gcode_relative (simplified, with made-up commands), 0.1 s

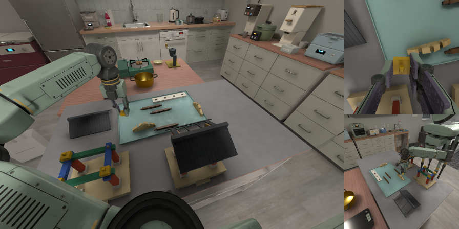R 705 68 949, 1 0 -100, -23 -97 0, 25. Base. Camera 234 -25 1336, 68 -21 -70, -30 -95 0

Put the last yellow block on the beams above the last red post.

G91 G1 X-20.7 Y7.0 Z8.7 A-0.2 B0.0 C1.7 S16.6
